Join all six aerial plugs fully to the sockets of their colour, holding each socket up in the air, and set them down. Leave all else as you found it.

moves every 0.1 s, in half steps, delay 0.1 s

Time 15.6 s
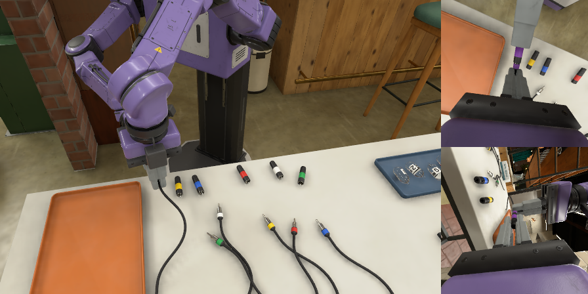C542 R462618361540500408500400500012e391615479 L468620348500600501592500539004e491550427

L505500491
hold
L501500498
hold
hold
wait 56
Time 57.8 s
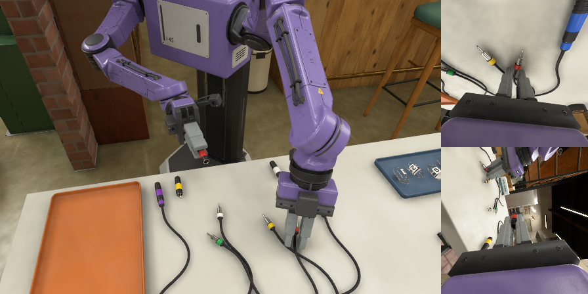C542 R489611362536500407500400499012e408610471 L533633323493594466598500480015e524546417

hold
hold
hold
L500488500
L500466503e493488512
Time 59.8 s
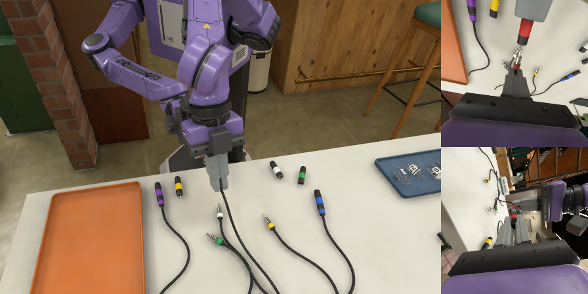C542 R489611362536500407500400499012e408610471 L498612340511595471593500536004e492540437

L498500503
hold
hold
hold
hold
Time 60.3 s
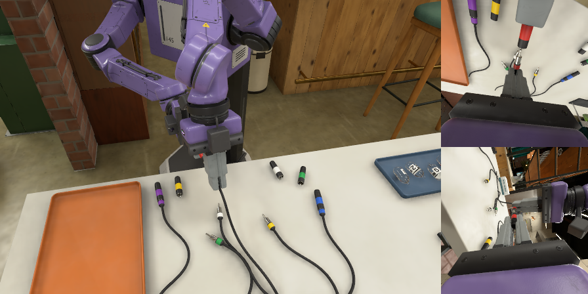C542 R489611362536500407500400499012e408610471 L497612340511595471593500536004e492540438

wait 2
L499500504502500501500
L497500510504502501500
L495500516
L492500519
L490500523502500501500
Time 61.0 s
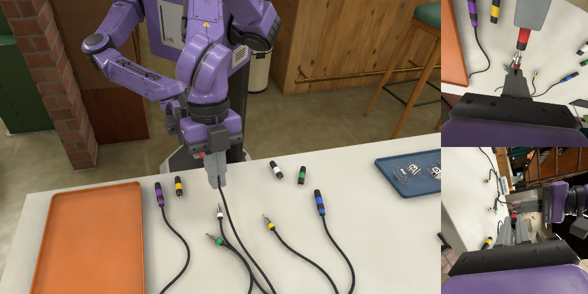C542 R489611362536500407500400499012e408610471 L497612342510596473594500535004e493539438

L490500523e507488513
L490500523504500501500e511484511
L490500525e513484513
L489500527
L489500527504500501500
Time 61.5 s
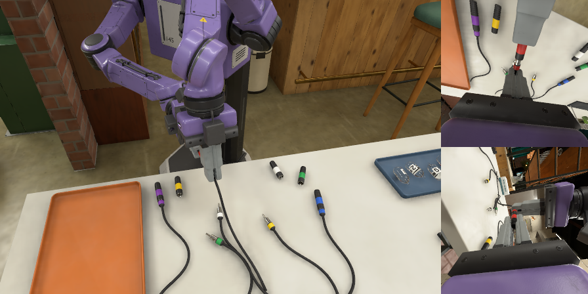C542 R489611362536500407500400499012e407610471 L495612346510596474594500535004e493537441

L490500525
L491502521e509490507
L496500512e515490504
L497500508502500501500e514490501
L500500500
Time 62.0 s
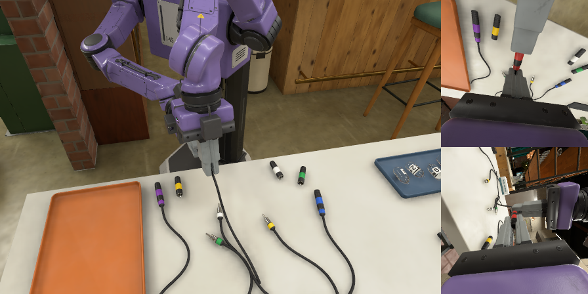C542 R489611363536500407500400500012e407610471 L494612349510596474593500536004e494535443

L502500491500502500500
L504500488
L504500488498500499500
L502500494
L499500502
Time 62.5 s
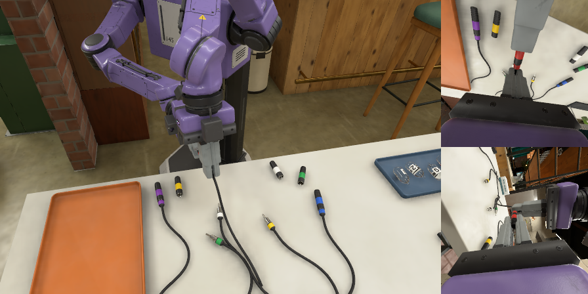C542 R489611362536500407500400499012e408610471 L495612347510596474594500535004e496535442

hold
hold
hold
hold
R500498500498500499520
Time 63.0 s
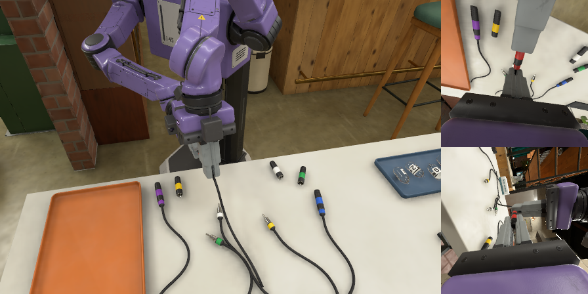C542 R489611362536501407500400499012e408610471 L495612348510596473593500536004e495535442

hold
hold
R500500500
hold
hold
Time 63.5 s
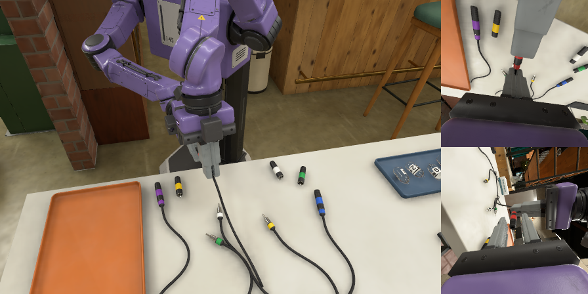C542 R489611362536500407499400500032e408610471 L494612348510596473593500535004e495535442

L505498491
L514498473
L536496455
L562494444
L590488451
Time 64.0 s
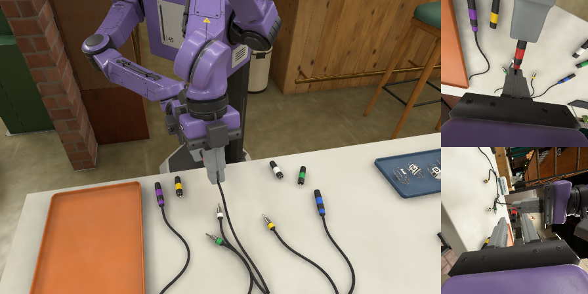C542 R489611362536500407499400500032e408610471 L498612342510596474593500535004e497536439

L613482467499502502500
R509498505499498502500 L625476484
R521498512499494502500 L631476492
R538500517499492502500 L629484495
R549500521500488500500 L625502494
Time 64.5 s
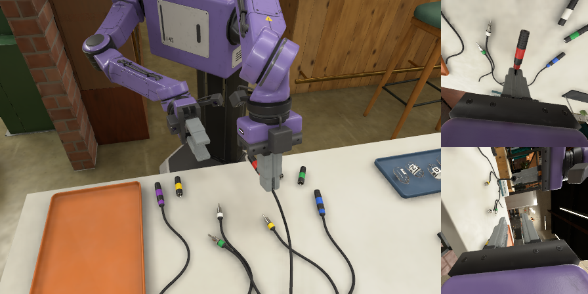C542 R491611363538500407500400500032e408610471 L523608337509596473594501534004e510534432

R551500520500488500500 L602536494501500498500
R540500517 L565576495
R525500510500494500500 L528604500
R513500506 L507610501
L500592500
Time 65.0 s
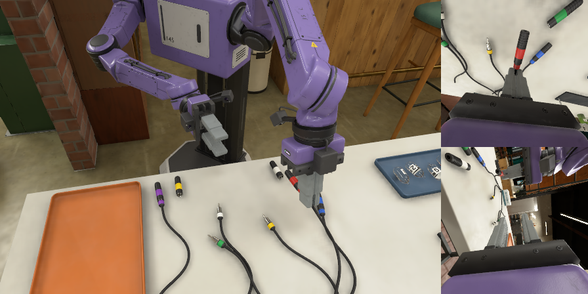C542 R500611367544500410500400500032e411610470 L540621336510596474594500534004e520536427

R503498502 L499568502
L500542503
hold
L499506502500500500519
hold
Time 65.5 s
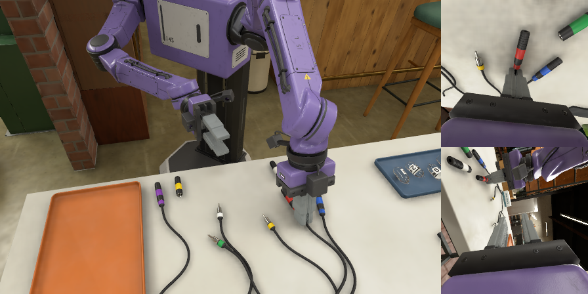C542 R501611367544500410500400500032e412610470 L540633336510596474594500534007e520540423

hold
R500500500
L500488500
L497466500502500501500
L479446504504502501507
